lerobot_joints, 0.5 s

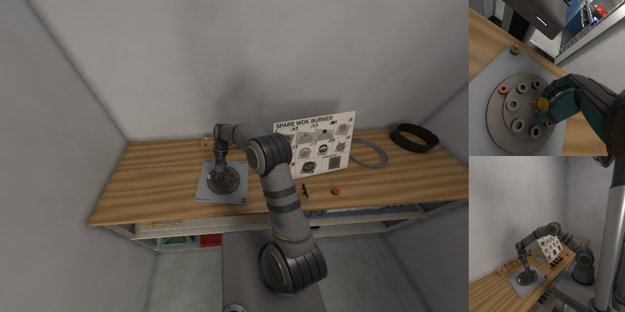R joints -15 43 8 82 12 75 -142, 442 178 65, 19 -8 -98, -91 37 -20, 28, tips 13 19 105, 20 60 105, 5 60 105. Torso joints 525. Base. Camera 17 154 693, 65 -5 -76, -7 -100 0
{"j1.pos": -14.7, "j2.pos": 42.6, "j3.pos": 7.7, "j4.pos": 81.7, "j5.pos": 12.2, "j6.pos": 75.2, "j7.pos": -141.9, "grip.pos": 35, "thumb_x.pos": 13.2, "thumb_y.pos": 18.8, "thumb_z.pos": 104.6, "index_x.pos": 19.7, "index_y.pos": 59.8, "index_z.pos": 105.4, "middle_x.pos": 5.3, "middle_y.pos": 60.0, "middle_z.pos": 105.3, "t1.pos": 525.1, "forward.pos": 0.0, "left.pos": 0.0, "turn_left.pos": 0.0}

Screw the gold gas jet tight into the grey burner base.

{"j1.pos": -14.7, "j2.pos": 42.5, "j3.pos": 7.7, "j4.pos": 81.7, "j5.pos": 12.2, "j6.pos": 75.1, "j7.pos": -141.7, "grip.pos": 7, "thumb_x.pos": 12.5, "thumb_y.pos": 26.7, "thumb_z.pos": 103.9, "index_x.pos": 19.8, "index_y.pos": 52.7, "index_z.pos": 104.6, "middle_x.pos": 5.3, "middle_y.pos": 53.7, "middle_z.pos": 104.5, "t1.pos": 525.1, "forward.pos": 0.1, "left.pos": 0.2, "turn_left.pos": 0.0}
